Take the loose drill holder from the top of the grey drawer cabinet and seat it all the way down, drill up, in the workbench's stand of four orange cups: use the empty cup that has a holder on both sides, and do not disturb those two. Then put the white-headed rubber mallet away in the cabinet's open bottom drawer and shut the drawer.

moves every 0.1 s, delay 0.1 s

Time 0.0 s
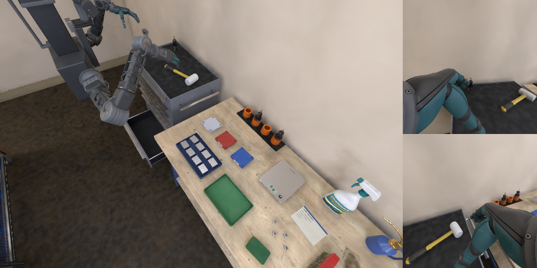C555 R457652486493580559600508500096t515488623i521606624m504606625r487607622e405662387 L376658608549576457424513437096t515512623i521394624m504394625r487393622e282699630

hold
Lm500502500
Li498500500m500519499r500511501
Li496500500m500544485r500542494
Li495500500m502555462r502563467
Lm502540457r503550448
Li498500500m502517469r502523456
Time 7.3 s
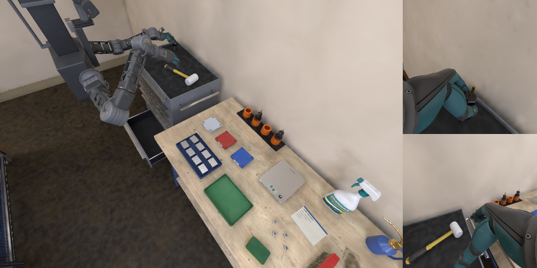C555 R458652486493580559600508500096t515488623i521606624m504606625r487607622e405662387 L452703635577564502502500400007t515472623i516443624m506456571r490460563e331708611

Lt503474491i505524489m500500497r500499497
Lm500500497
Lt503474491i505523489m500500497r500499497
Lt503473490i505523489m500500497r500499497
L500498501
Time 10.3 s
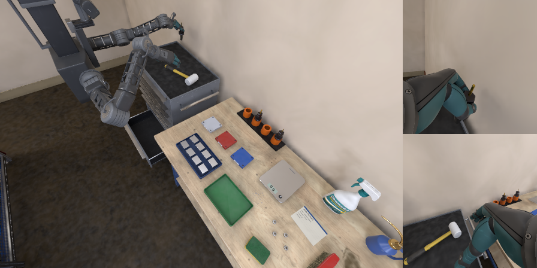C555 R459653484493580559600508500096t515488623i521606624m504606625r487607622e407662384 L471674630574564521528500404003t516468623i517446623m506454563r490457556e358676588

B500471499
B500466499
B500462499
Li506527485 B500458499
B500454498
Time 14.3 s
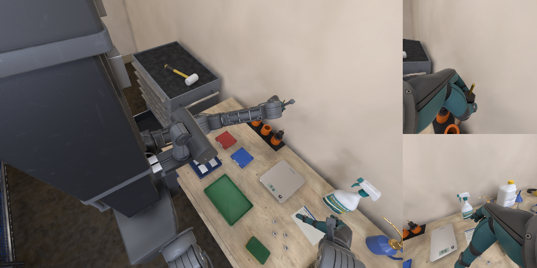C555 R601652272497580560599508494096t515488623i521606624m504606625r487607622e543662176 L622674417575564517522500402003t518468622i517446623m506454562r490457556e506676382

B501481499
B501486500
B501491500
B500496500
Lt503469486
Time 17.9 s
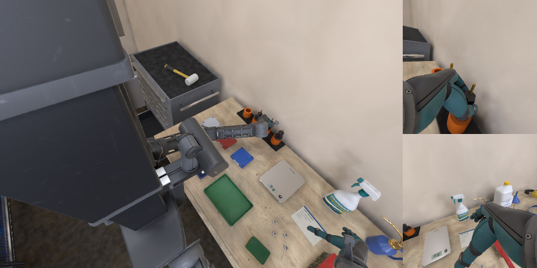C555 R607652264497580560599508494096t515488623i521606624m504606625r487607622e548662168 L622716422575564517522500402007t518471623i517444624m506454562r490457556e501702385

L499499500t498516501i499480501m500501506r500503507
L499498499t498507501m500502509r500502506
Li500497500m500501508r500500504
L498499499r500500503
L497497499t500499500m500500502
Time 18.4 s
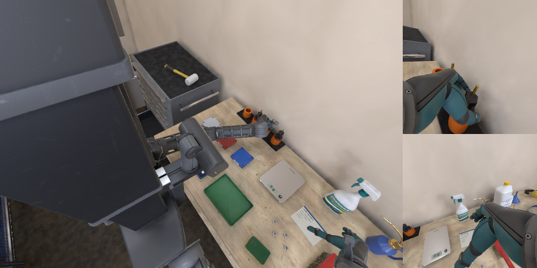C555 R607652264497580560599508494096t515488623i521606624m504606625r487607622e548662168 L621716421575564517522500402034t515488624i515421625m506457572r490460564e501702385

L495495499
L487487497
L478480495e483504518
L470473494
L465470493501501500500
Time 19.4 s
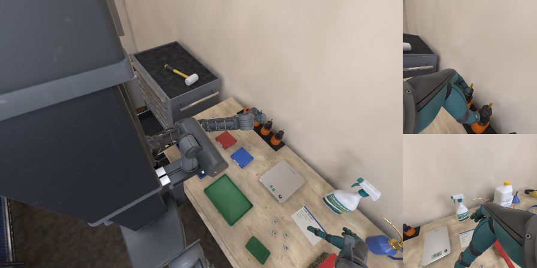C555 R607652264497580560599508494096t515488623i521606624m504606625r487607622e548662168 L596696415576565509512501401033t515486625i515420625m506456574r490460566e482706402

L470483494501521503500
L473486494500521504500
L475487495500520504500
L476488495501520503500
L476489495501520503500
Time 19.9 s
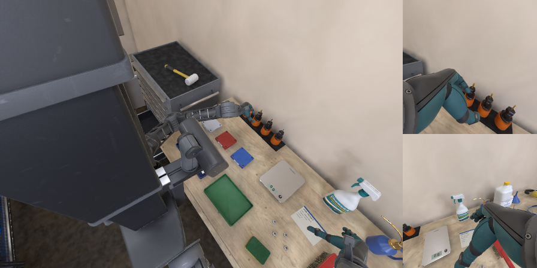C555 R607652264497580560599508494096t515488623i521606624m504606625r487607622e548662168 L581687411571569484476502403033t515487625i515420625m506456574r490460566e466705411

L476488495500520503500e474492511
L477488495500520503500
L477488495500520503500
L479489494501519503500
L483491495501515502500
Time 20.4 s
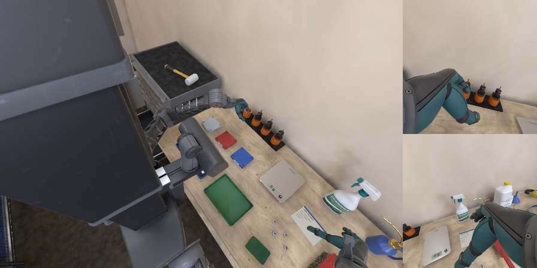C555 R606652264497580560599508494096t515488623i521606624m504606625r487607622e548662168 L566681407555573460441501419033t515487625i515420625m506456574r490460566e452701417

L487493497500511501500
L493497499499506501500
hold
L500500500
L500500500500500500500
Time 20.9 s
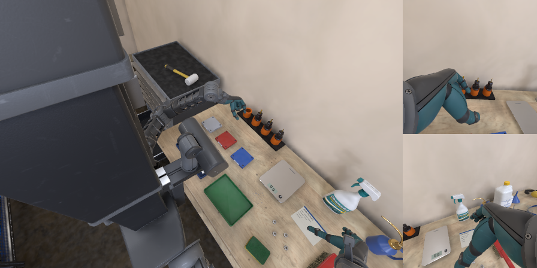C555 R606652264497580560599508494096t515488623i521606624m504606625r487607622e548662168 L562679406548574453430500428033t515486625i515420625m506456574r490460566e450700417

L500500500i500499501
Lt500503500i500496501m500500504
Lt500511501i503488501m499495522
Lt500519500i505482500m498472543
Lt500521498i506482499m499448543
Lt500515498i505489499m500446526
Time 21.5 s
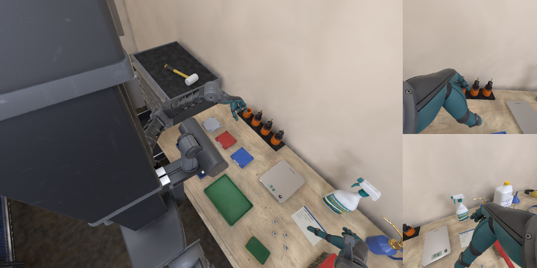C555 R607652264497580560599508494096t515488623i521606624m504606625r487607622e548662168 L562679406548574453430500428053t515497625i518408626m505451600r490460566e450700417

Li504493498m502464507
Li502497499m502484500
hold
hold
hold
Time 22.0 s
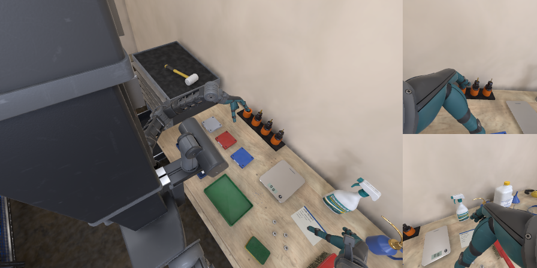C555 R607652264497580560599508494096t515488623i521606624m504606625r487607622e548662168 L562679406548574453430500428096t515512623i523397625m507394625r490460566e450700417

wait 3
B500503500
B500509501
B499517502
B498524502
B498531502
B498537503
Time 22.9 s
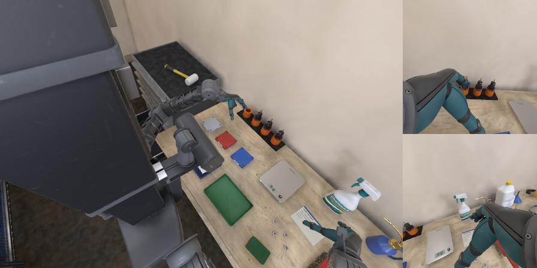C555 R603652270497580560599508494096t515488623i521606624m504606625r487607622e545662174 L558679411548574454431500428096t515512623i523397625m507394625r490460566e446700422

B498544504
B497550505
B497555505
B497559505
B497564505
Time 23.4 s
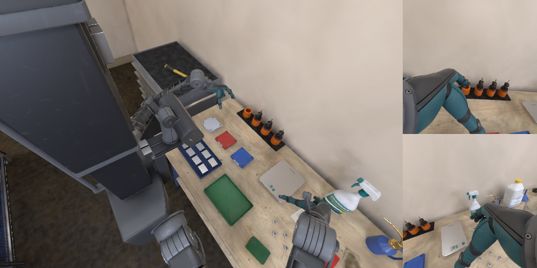C555 R590652291496580560600508495096t515488623i521606624m504606625r487607622e533661194 L542679431549574454432500427096t515512623i523397625m507394625r490460566e430700441

B497568506
B498571506
B498573506
B498574506
B498575507
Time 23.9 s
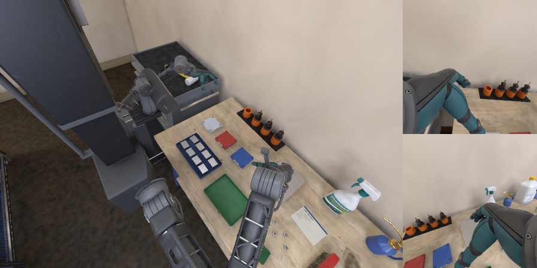C555 R570652323495580559600508497096t515488623i521606624m504606625r487607622e515661225 L520679463550574455433500426096t515512623i523397625m507394625r490460566e407700470

B498576507
B499576507
B500574506
B500572506
B500570506
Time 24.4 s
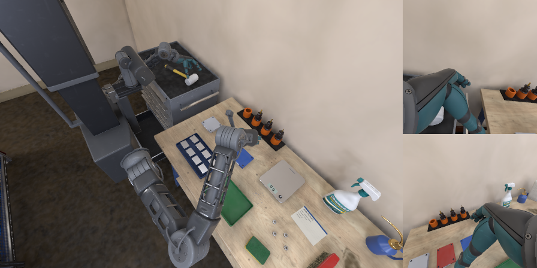C555 R547653359493580559600508500096t515488623i521606624m504606625r487607622e495661259 L494679497551574457435500424096t515512623i523397625m507394625r490460566e381700501

B500566506
B500562505
B501558505
B501553505
B501547504
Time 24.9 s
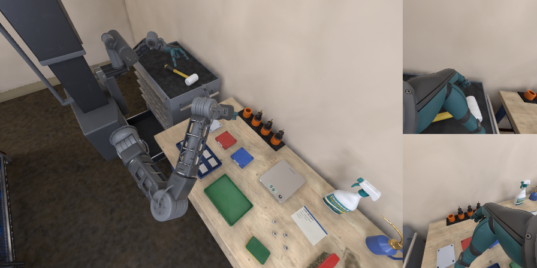C555 R528653389492580559600508502096t515488623i521606624m504606625r487607622e478661289 L472679526552574457437500423096t515512623i523397625m507394625r490460566e359700529

B501541503
B501535503
B501528503
B501521502
B500513501
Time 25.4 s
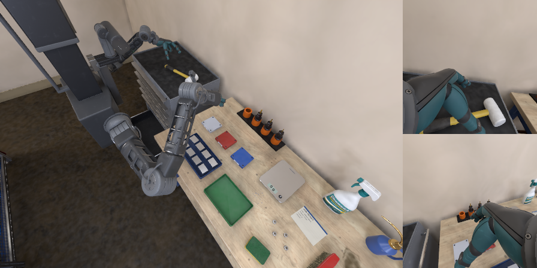C555 R516653408491580559600508503096t515488623i521606624m504606625r487607622e467661307 L458679545552574458438500422096t515512623i523397625m507394625r490460566e346700545

B500506500
hold
hold
hold
hold
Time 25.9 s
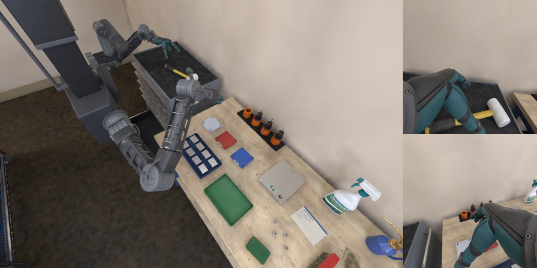C555 R515652411491580559600508503096t515488623i521606624m504606625r487607622e465662310 L456679547552574458438500422096t515512623i523397625m507394625r490460566e343700548

hold
hold
hold
hold
hold
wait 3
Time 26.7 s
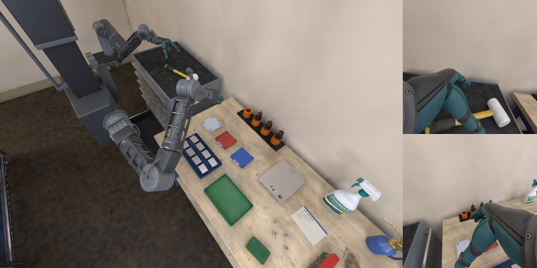C555 R514652411491580559600508503096t515488623i521606624m504606625r487607622e465662310 L456679547552574458438500422096t515512623i523397625m507394625r490460566e343700548

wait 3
L505509502t500485501i500510500m500511500
L510520504500501500500t500483501i500511500m500512500
L516532505500502500500t500486501i500510500m500512500
L519537504t500488500i500510499m500512500
L521539499500501500500t500493500i500511500m500512500
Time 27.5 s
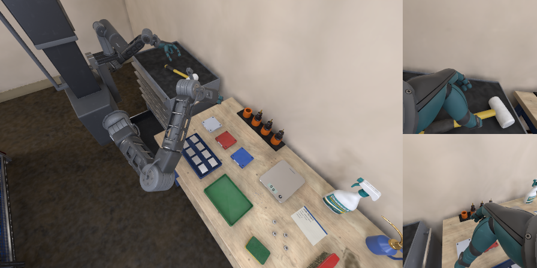C555 R514652411491580559600508503096t515488623i521606624m504606625r487607622e465662310 L461688549551574457436500423073t515496624i523409626m507407625r490460566e344703547

L522538493t500494500i500509500m500511500
L522535487t500496500m500505500
L521531484t500496500m500501500
L516524486t501486499i500506500m500505499r500499498
L512517490t500497500i500502500m500503500r500499500
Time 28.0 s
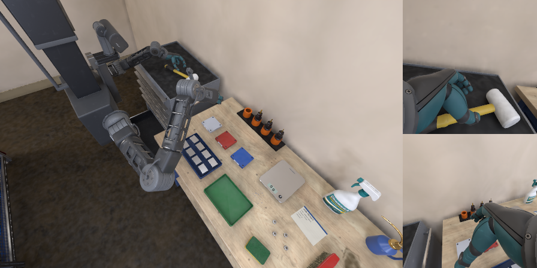C555 R514652411491580559600508503096t515488623i521606624m504606625r487607622e465661310 L472707543551574457436500423049t515484624i523421626m506420625r490460565e350713542

L506509496t500503500i500499500m500500501r500500501
Lm500498501
hold
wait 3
L500501499
hold
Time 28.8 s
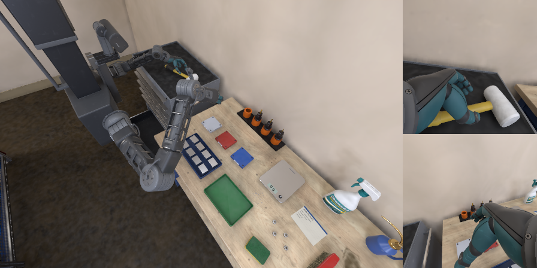C555 R514652411491580559600508503096t515488623i521606624m504606625r487607622e465662310 L474709542551574457436500423052t515487624i523420626m507420626r490460566e351714542

hold
hold
L505506496
L509513492
L511518489
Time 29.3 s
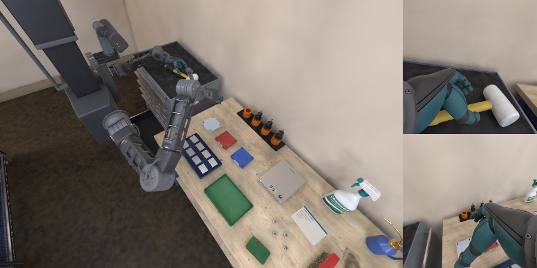C555 R514652411491580559600508503096t515488623i521606624m504606625r487607622e465662310 L475711541551574457436500423052t515487624i523420626m507420626r490460566e351714541

L511517490
L510516491
L509513492
L505508494
hold
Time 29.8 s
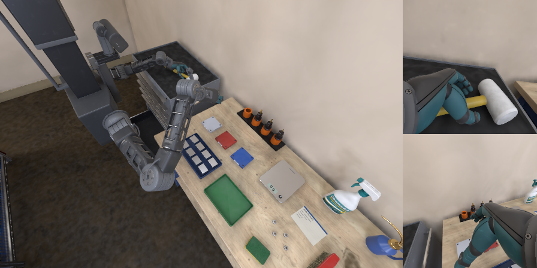C555 R514652411491580559600508503096t515488623i521606624m504606625r487607622e465661310 L480717537552574458436501423052t515487624i523420626m507420626r490460564e354718539

hold
Lt500494500i500505500m500506500
hold
Lt500494500i500505500m500506500
Lt500496500i500506500m500506500
Lt500496500i500506500m500506500
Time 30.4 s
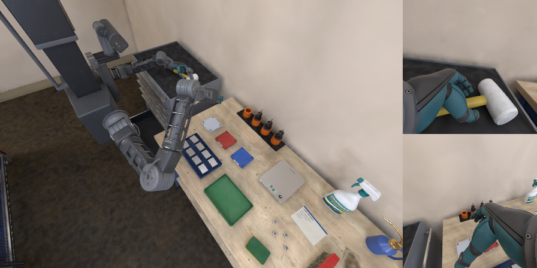C555 R514652411491580559600508503096t515488623i521606624m504606625r487607622e465662310 L480717537551575458436501423040t515481624i523425626m506427626r490460564e355718539

Lt500496500i500506500m500506500
Lt500496500i500506500m500506500
Lt500496500i500506500m500506500
Lt500496500i500506500m500506500
Lt500495500i500506500m500506500
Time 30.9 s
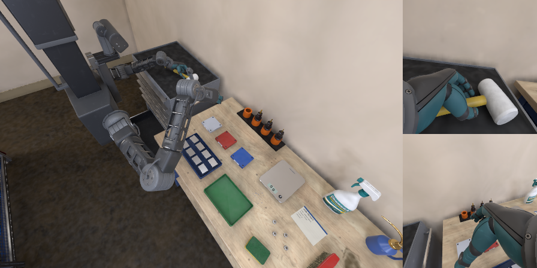C555 R514652411491580559600508503096t515488623i521606624m504606625r487607622e465662310 L480717537551575458436501423026t515476624i523434626m506435626r490460564e355718539

Lt499500500i500506500m500506500
Li500506500m500506500
Li500501499m500507499
Lt501483496i499507497m499507496r500500501
Lt503469490i498514495m499512493r500499499
